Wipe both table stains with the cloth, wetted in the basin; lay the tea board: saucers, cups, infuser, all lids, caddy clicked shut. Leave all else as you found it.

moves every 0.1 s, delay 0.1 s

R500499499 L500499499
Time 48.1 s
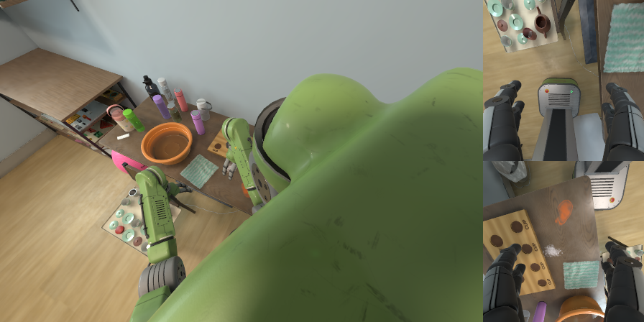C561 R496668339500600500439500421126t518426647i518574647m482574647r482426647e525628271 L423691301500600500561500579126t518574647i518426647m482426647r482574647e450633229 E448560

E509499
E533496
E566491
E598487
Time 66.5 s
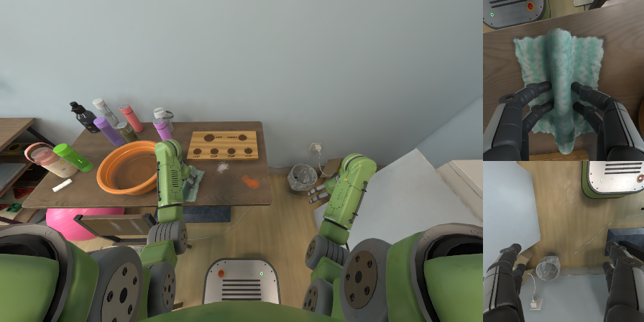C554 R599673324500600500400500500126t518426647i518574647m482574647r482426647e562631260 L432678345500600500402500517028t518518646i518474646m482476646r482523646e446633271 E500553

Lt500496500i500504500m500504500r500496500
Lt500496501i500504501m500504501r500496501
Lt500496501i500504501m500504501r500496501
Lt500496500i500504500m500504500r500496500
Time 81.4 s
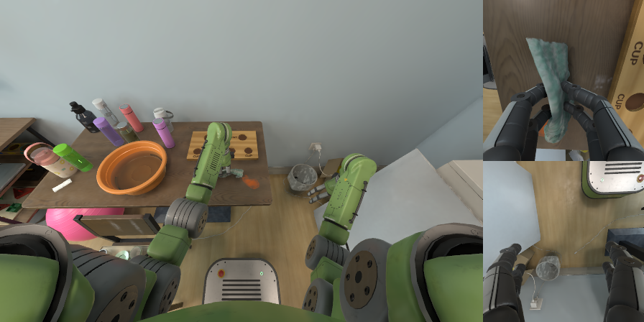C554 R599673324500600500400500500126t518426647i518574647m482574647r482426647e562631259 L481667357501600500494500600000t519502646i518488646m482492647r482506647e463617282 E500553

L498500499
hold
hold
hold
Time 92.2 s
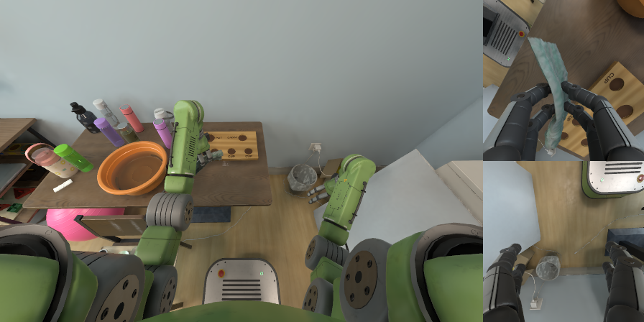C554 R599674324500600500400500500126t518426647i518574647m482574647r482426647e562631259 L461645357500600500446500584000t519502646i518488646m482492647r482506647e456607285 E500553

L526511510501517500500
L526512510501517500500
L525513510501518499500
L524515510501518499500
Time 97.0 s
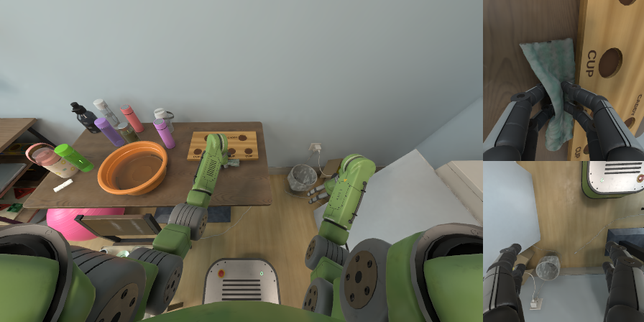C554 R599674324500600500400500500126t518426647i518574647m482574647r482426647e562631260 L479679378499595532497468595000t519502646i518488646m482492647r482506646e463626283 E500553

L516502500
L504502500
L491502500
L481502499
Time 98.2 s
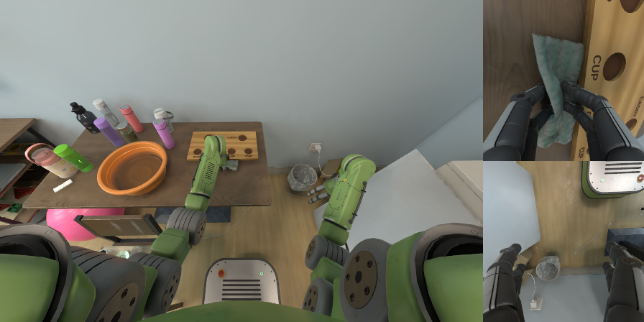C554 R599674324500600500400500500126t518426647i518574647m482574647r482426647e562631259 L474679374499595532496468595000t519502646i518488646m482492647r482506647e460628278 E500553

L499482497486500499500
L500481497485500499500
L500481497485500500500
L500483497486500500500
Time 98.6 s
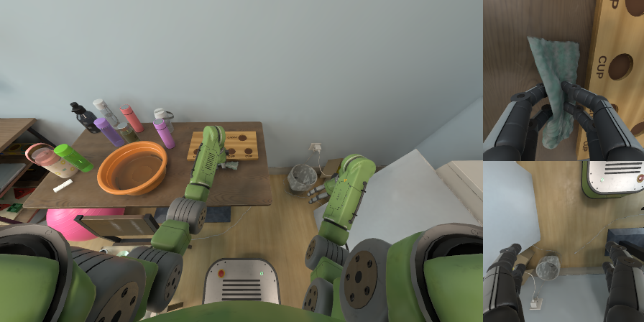C554 R599674324500600500400500500126t518426647i518574647m482574647r482426647e562631259 L474672370500599510496490599000t519502646i518488646m482492647r482506647e461617290 E500553

L500489497
L499495498497500500500
hold
hold
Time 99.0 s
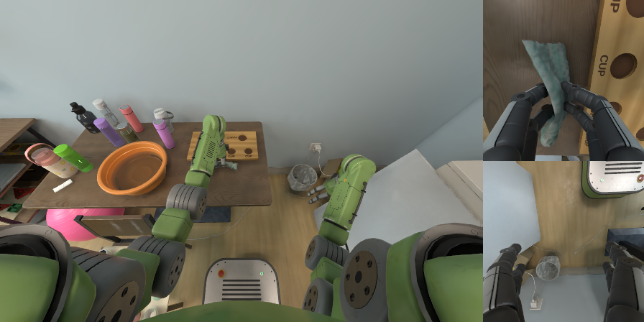C554 R599674324500600500400500500126t518426647i518574647m482574647r482426647e562631259 L474668369500600500496500600000t519502646i518488646m482492647r482506647e461613294 E500553

hold
hold
hold
hold
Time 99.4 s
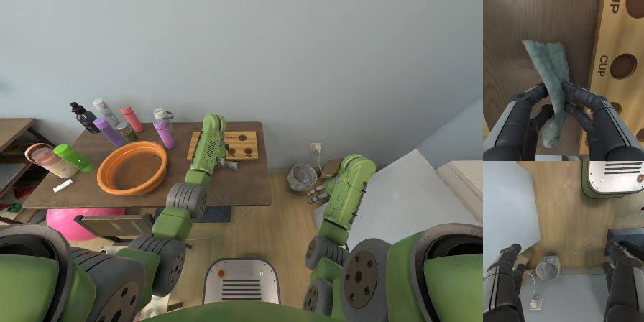C554 R599674324500600500400500500126t518426647i518574647m482574647r482426647e562631259 L474668369500600500496500600000t519502646i518488646m482492647r482506647e461613294 E500553

hold
hold
hold
hold
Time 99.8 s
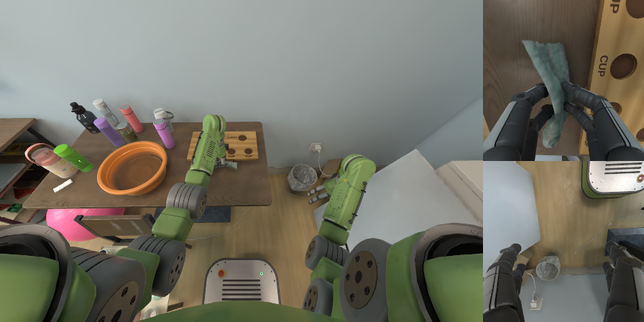C554 R599674324500600500400500500126t518426647i518574647m482574647r482426647e562631259 L474668369500600500496500600000t519502646i518488646m482492647r482506647e461613294 E500553

hold
hold
hold
hold
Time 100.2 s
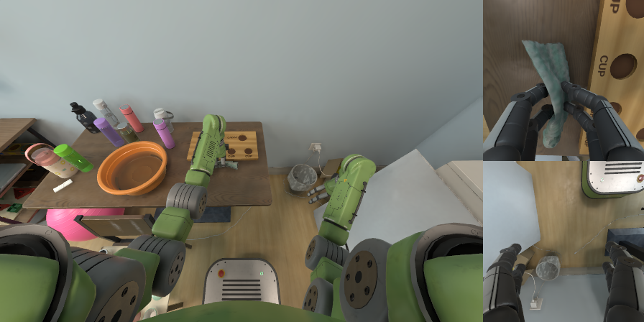C554 R599674324500600500400500500126t518426647i518574647m482574647r482426647e562631259 L474668369500600500496500600000t519502646i518488646m482492647r482506647e461613294 E500553

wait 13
L500489499
L498479498500499499500
L489474493500497499500
L478475487500493500500
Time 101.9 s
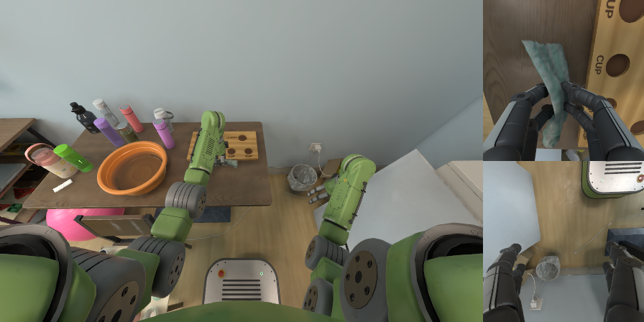C554 R599674324500600500400500500126t518426647i518574647m482574647r482426647e562631259 L473662369501600500495500600000t519502646i518488646m482492647r482506647e461612294 E500553

L469482480500488500500
L462491476500484500500
L459498475499483500500
L459502475499482500500
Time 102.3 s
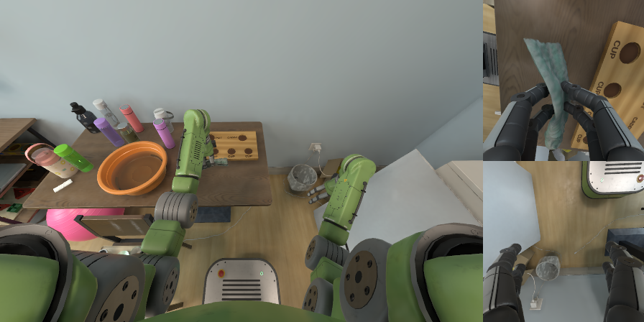C554 R599674324500600500400500500126t518426647i518574647m482574647r482426647e562631259 L460656361501600501476499597000t519502646i518488646m482492647r482506647e456612287 E500553

L459504475499482501500
L459505475499482501500
L461506477499483500500
L464508479499485500500
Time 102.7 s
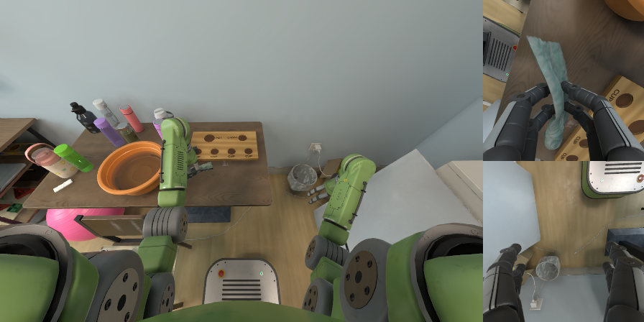C554 R599674324500600500400500500126t518426647i518574647m482574647r482426647e562631259 L442658350501600501451500587000t519502646i518488646m482492647r482506647e450616277 E500553

L473512485500489501500
L483514490500493501500
L492509495
L497503498
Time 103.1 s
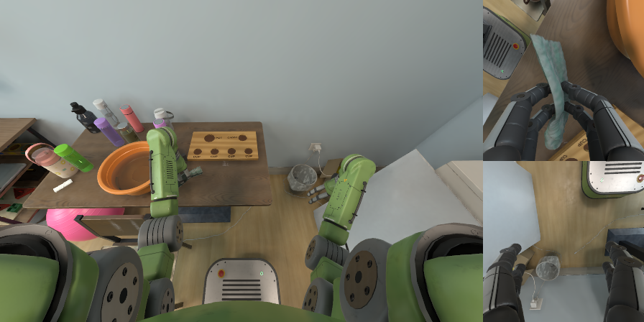C554 R599674324500600500400500500126t518426647i518574647m482574647r482426647e562631259 L432663344501600501439500579000t519502646i518488646m482492647r482506647e446621271 E500553

hold
hold
hold
hold
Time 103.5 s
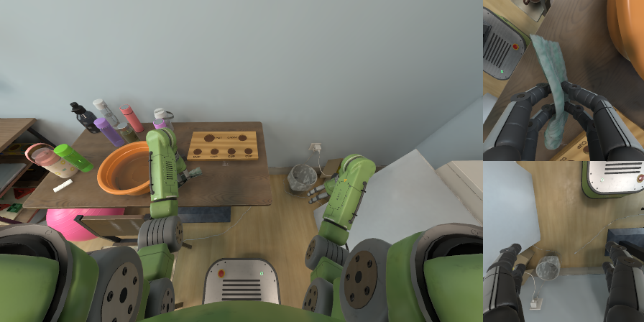C554 R599674324500600500400500500126t518426647i518574647m482574647r482426647e562631259 L432663344500600501439500579000t519502646i518488646m482492647r482506647e446621271 E500553

hold
L500490500500497500500
L500478500500493500500
L500466499500490500500
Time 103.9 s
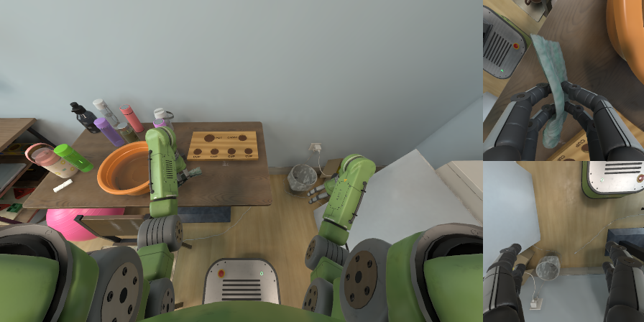C554 R599674324500600500400500500126t518426647i518574647m482574647r482426647e562631259 L432660345500600501437500577000t519502646i518488646m482492647r482506647e446620271 E500553

L500458499500488500500
L502453501500486500500
L507455504500484500500
Re500501501 L520473515499484500500e505471514
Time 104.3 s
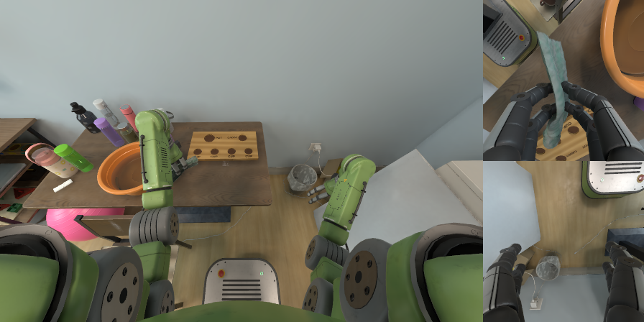C554 R599674324500600500400500500126t518426647i518574647m482574647r482426647e562631259 L433640346500600501421499561000t519502646i518488646m482492647r482506647e446606274 E500553

L533495525499484499500e510485521
L539511529500484500500e512498522
Re500500501 L539519529501484500500e514506522
Re500498500 L538521528501485499500e514510523
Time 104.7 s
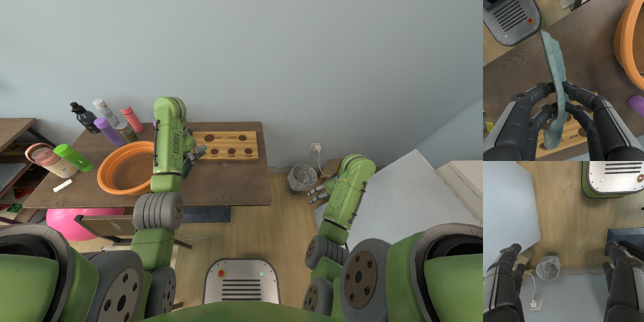C554 R599673324500600500400500500126t518426647i518574647m482574647r482426647e562632259 L447641356499600500410500543000t519502646i518487646m482492647r482506647e450601281 E500553

L537522527501485499500
L536525526501484500500
L534528525502484500500
L528533520502485499500
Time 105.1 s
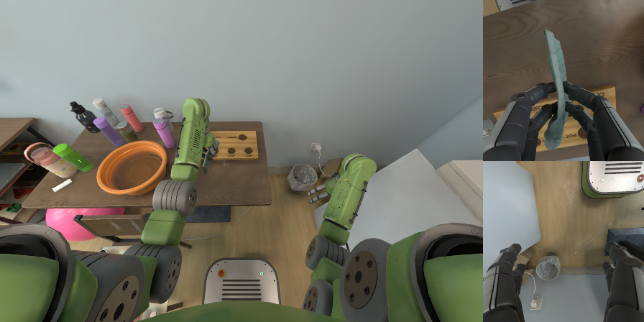C554 R599673324500600500400500500126t518426647i518574647m482574647r482426647e562631259 L464652369499600499402499518000t519502646i518487646m482492647r482506647e458606295 E500553

L520536515501486499500
L510537507501490499500
L502536502502494500500
L499533499502496500500
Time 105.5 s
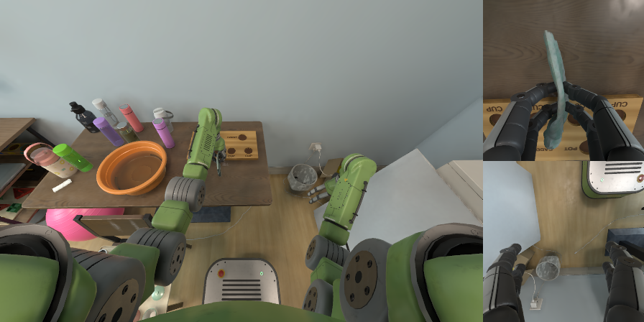C554 R599673324500600500400500500126t518426647i518574647m482574647r482426647e562631259 L470668374499600500400499502000t519502646i518487646m482492647r482506647e460613297 E500553

L499528498501497499500
L499522499
L500515499
L500507499
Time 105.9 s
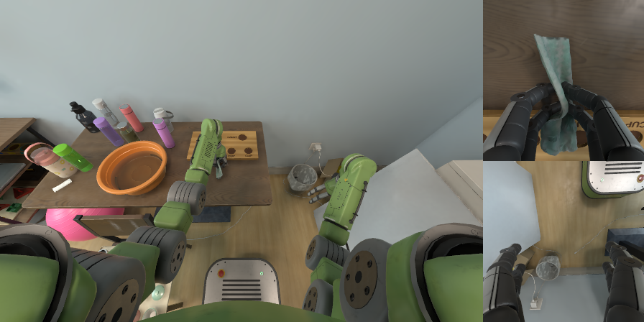C554 R599673324500600500400500500126t518426647i518574647m482574647r482426647e562631259 L470678374500600500400500499000t519502646i518487646m482492647r482506647e460616297 E500553

L499503498
hold
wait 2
L499503498500500500500
L501503498
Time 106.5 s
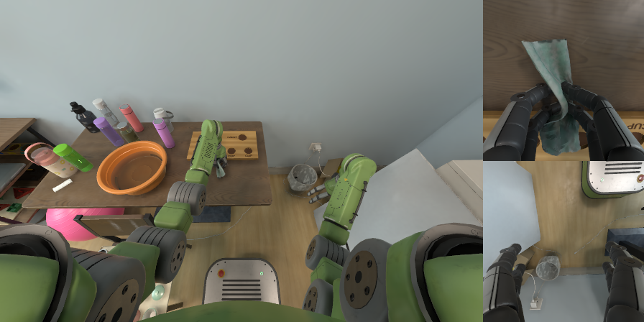C554 R599673324500600500400500500126t518426647i518574647m482574647r482426647e562631259 L470678374500600501400500499000t519502646i518487646m482492647r482506647e460616297 E500553

L510503499
L520503499
L528502499
L531502499
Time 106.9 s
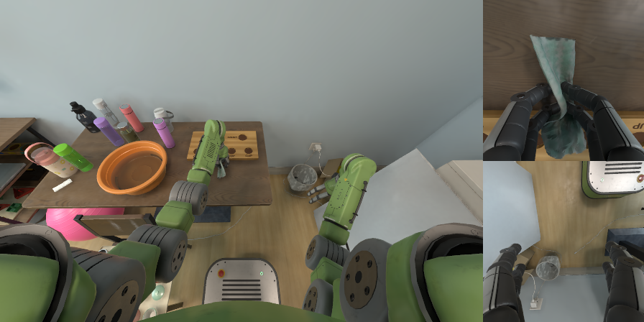C554 R599673324500600500400500500126t518426647i518574647m482574647r482426647e562631259 L476678375500600501400500499000t519502646i518487646m482492647r482506647e464615298 E500553

L530502499
L523501499
L503501498
L484501498
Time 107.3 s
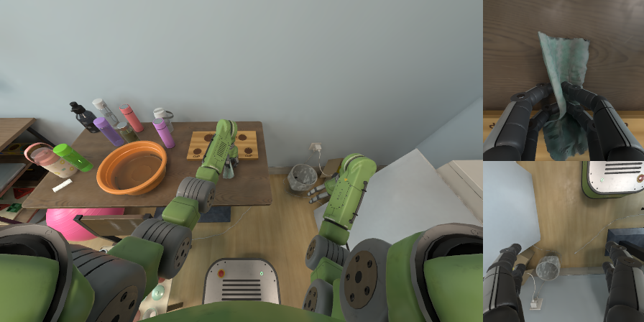C554 R599673324500600500400500500126t518426647i518574647m482574647r482426647e562631259 L486678375499600501400499499000t519502646i518487646m482492647r482506647e467614299 E500553

L472501498
L468501498
L469501498
L475501498
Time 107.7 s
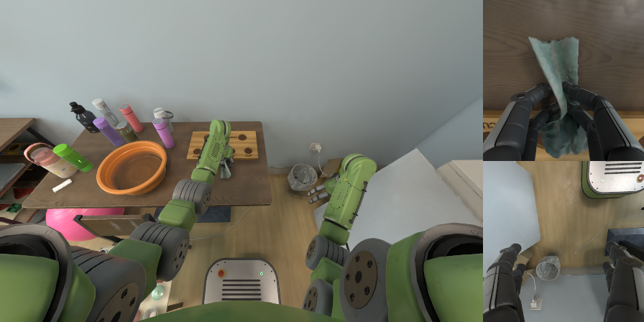C554 R599673324500600500400500500126t518426647i518574647m482574647r482426647e562631259 L475678375500600501400500499000t519502646i518487646m482492647r482506647e462616298 E500553

L495501499
L514501499
L526501499
L530501499
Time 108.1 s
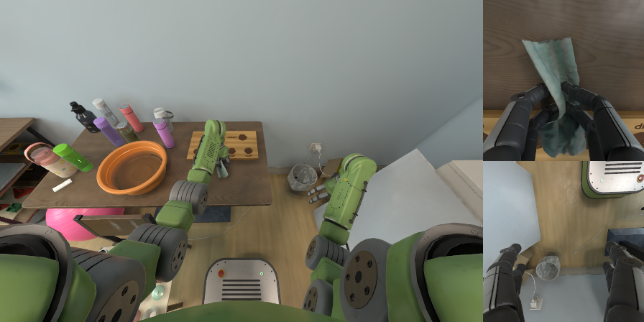C554 R599673324500600500400500500126t518426647i518574647m482574647r482426647e562631259 L476678375500600501400500499000t519502646i518487646m482492647r482506647e464615298 E500553

L529501499
L523501498
L503501498
L483501497
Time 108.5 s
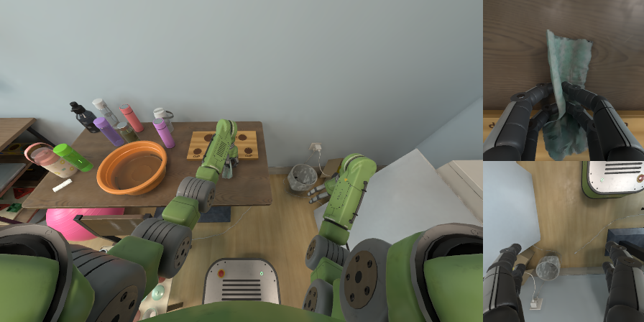C554 R599673324500600500400500500126t518426647i518574647m482574647r482426647e562631259 L486678375499600501400499499000t519502646i518487646m482492647r482506647e467614299 E500553

L471501497
L467501497
L467501497
L471501497
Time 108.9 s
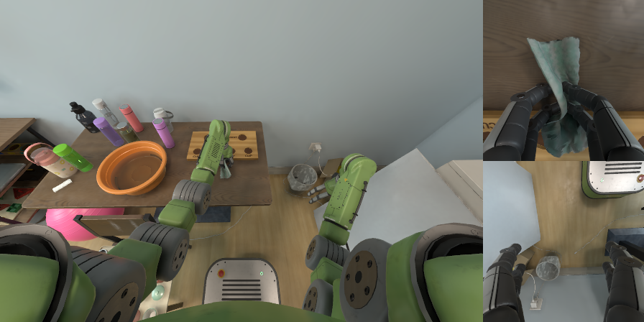C554 R599673324500600500400500500126t518426647i518574647m482574647r482426647e562631259 L475678374500600501400500499000t519502646i518487646m482492647r482506646e461616297 E500553

L482501498
hold
L498501498
hold
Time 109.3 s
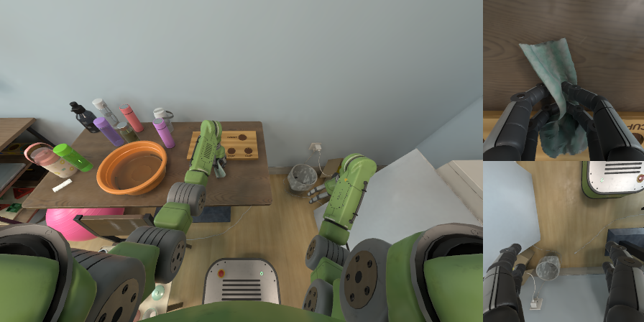C554 R599673324500600500400500500126t518426647i518574647m482574647r482426647e562631259 L469678374500600501400500499000t519502646i518487646m482492647r482506647e459617297 E500553

hold
hold
L499492498
L499481498
L499468499
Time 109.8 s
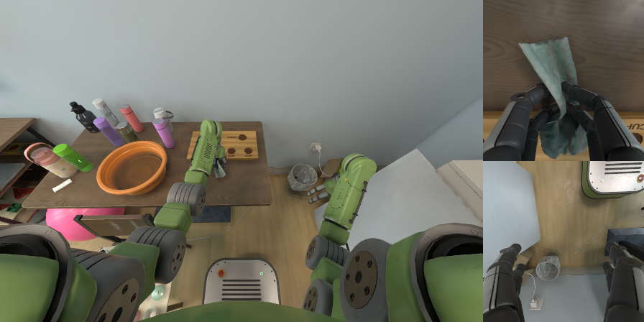C554 R599673324500600500400500500126t518426647i518574647m482574647r482426647e562631259 L469677374500600501400500499000t519502646i518487646m482492647r482506647e459617296 E500553

L498460498
L495455495500498500500
L489456491499496500500
L478468481499495500500
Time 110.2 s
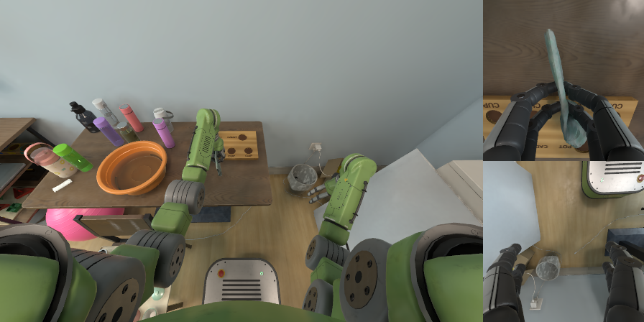C554 R599673324500600500400500500126t518426647i518574647m482574647r482426647e562631259 L467659372500600501400500497000t519502646i518487646m482492647r482506647e458611296 E500553

L468481473499493500500
L462494468499492500500
L460503468499492500500
L460510469499492500500
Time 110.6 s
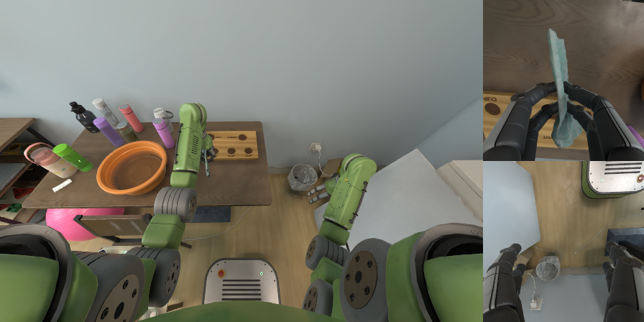C554 R599673324500600500400500500126t518426647i518574647m482574647r482426647e562631259 L454652361500600501401500487000t519502646i518487646m482492647r482506647e452613285 E500553

L461513470499492500500
L463514472499493501500
L467514475499494501500
L476514481500496500500e494506483
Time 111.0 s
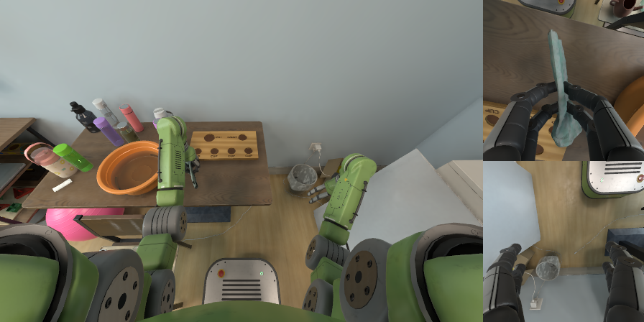C554 R599673324500600500400500500126t518426647i518574647m482574647r482426647e562631259 L438658349500600501403500476000t518502646i518487646m482492647r482506647e447619275 E500553

L484514487500497500500e496505488
L492508493e499503495
L498503497e500502499
Le500500501
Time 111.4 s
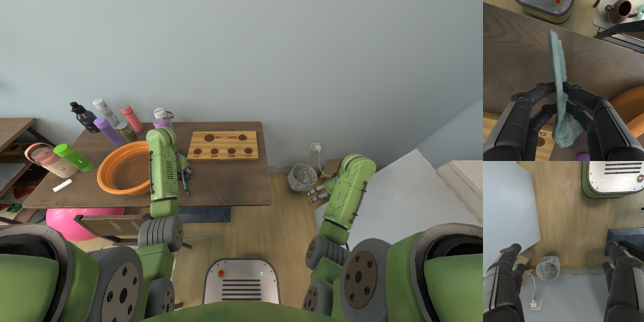C554 R599673324500600500400500500126t518426647i518574647m482574647r482426647e562631259 L432663344500600501404500473000t518502646i518487646m482492647r482506647e446621271 E500553

hold
hold
hold
hold
hold
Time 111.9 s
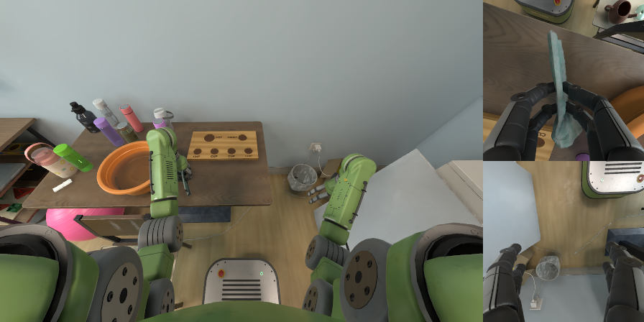C554 R599673324500600500400500500126t518426647i518574647m482574647r482426647e562631259 L432663344500600501404500473000t518502646i518487646m482492647r482506647e446621271 E500553

hold
L499509500
L499519500
L500524499
L500525499
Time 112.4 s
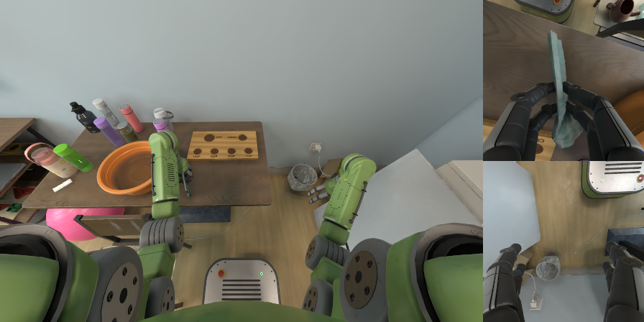C554 R599673324500600500400500500126t518426647i518574647m482574647r482426647e562631259 L432670345500600500404500473000t518502646i518487646m482492647r482506647e446624270 E500553

L500524499
L500520499t500475484i500536478m500536475r500465475
L500511498t500487490i500525486m500525484r500477484
L500503499t500510499i500502497m500499497r500503497
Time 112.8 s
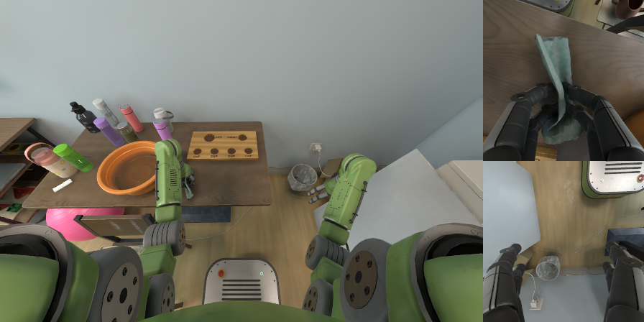C554 R599673324500600500400500500126t518426647i518574647m482574647r482426647e562631259 L432678345500600500404500473000t518502646i518487646m482492647r482506646e447627270 E500553

Lt500522500i500484500m500480500r500522500
Lt500527501i500479501m500475501r500525501
Lt500524501i500481502
Lt500517500i500492501m500491500
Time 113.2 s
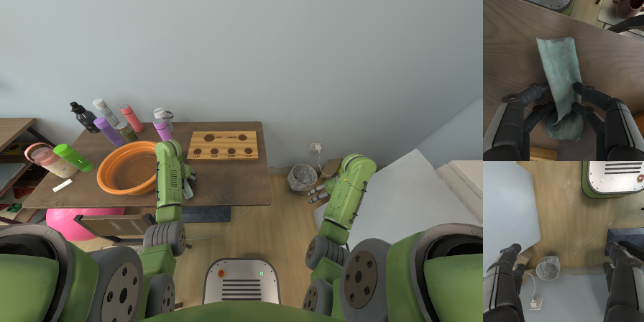C554 R599673324500600500400500500126t518426647i518574647m482574647r482426647e562631259 L432678345500600501404500473041t518529646i518472646m482471646r482528646e447628269 E500553

Lt500511500m500498500
Lt500504500i500502500m500502500r500499500
Lt500489499i500513497m500513497r500486497
Lt500477496i500526492m500526492r500472492
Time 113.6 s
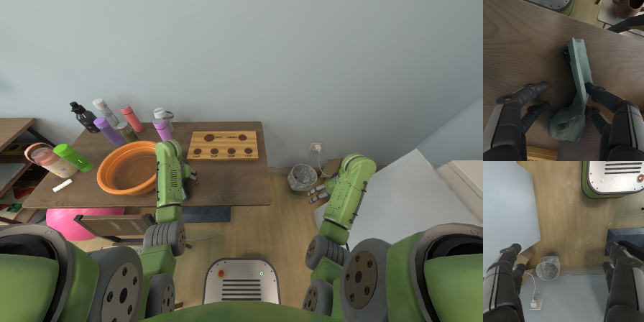C554 R599673324500600500400500500126t518426647i518574647m482574647r482426647e562631259 L432678345500600501404500473046t518535646i518473646m482473646r482528646e447628269 E500553

Lt500471491i500535485m500535485r500464485
Lt500481494i500522491m500523491r500477491
Lt500494500i500505500m500506500r500494500
Lt500500503i500497505m500502502r500498502
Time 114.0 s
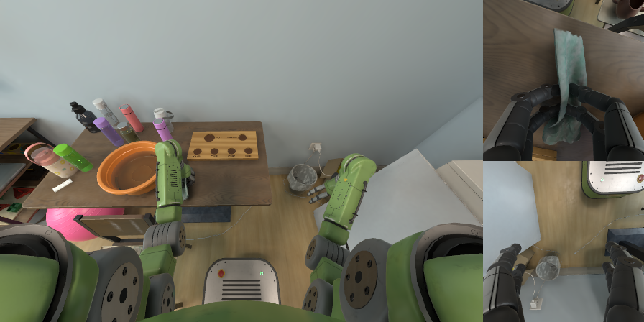C554 R599673324500600500400500500126t518426647i518574647m482574647r482426647e562631259 L432678345500600501404500473000t518513641i518497638m482492640r482507640e447628269 E500553

Lt500502503i500495505m500499503r500501503
Lt500502502i500495504
Lt500502502i500496503m500498502r500502502
Li500496502m500498502r500502502
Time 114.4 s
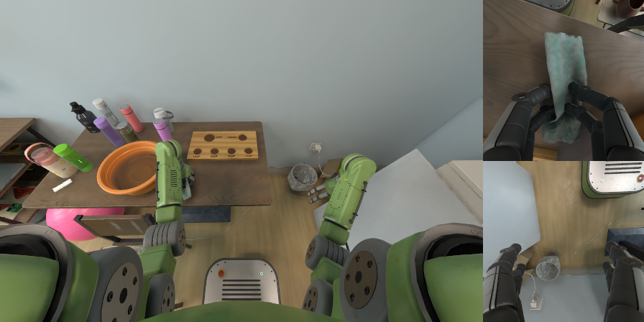C554 R599673324500600500400500500126t518426647i518574647m482574647r482426647e562631259 L432678345500600501404500473006t518514644i518492643m482491643r482509643e447628269 E500553

Lt500501501m500497502r500503502
Li500498501
Lt500501501i500498501
hold
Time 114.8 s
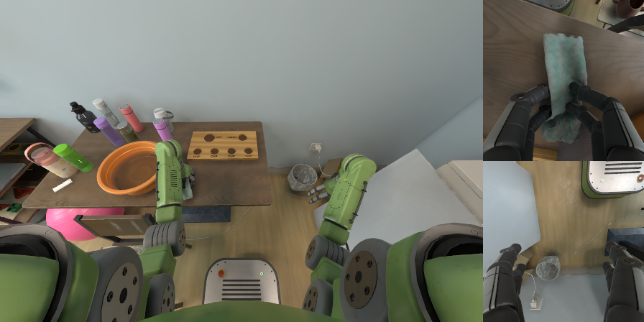C554 R599673324500600500400500500126t518426647i518574647m482574647r482426647e562631259 L432678345500600501404500473011t518516645i518489645m482488645r482511645e447628269 E500553

R494499501500498500500t500505500i500495500m500495500r500505500 L500495499i500498501m500499501r500501501
R483499504500495500500t500511500i500489500m500489500r500511500 L500486499
R470499508500492500500t500511500i500489500m500489500r500511500 L500475500
R459499512500489500500t500509499i500489499m500489499r500511499 L501466502t500504500i500492500m500492500r500508500
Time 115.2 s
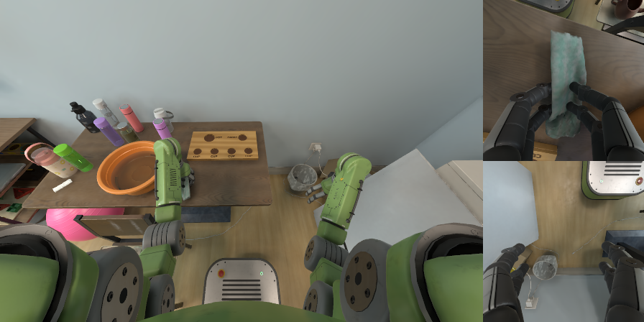C554 R594673325500600500400500495115t518434647i518565647m482565647r482435647e561631259 L432674345500600501404500473013t518516646i518487646m482487646r482513646e447627269 E500553

R451499513500486501500t500506500i500489500m500489500r500511500 L505460506499501500500t500505500m500492500
R448500512500485501500t500505500i500489500m500489500r500511500 L509457512499503500500t500509500i500488500m500488500r500513500
R447499511501485501500t500506500i500490500m500490500r500510500e494502501 L512457517500504500500t500513500i500486500m500486500r500515500e502467520
R447499509501485501500t500507500i500496500m500496500r500504500 L513460519500504500500t500516500i500483500m500483500r500517500
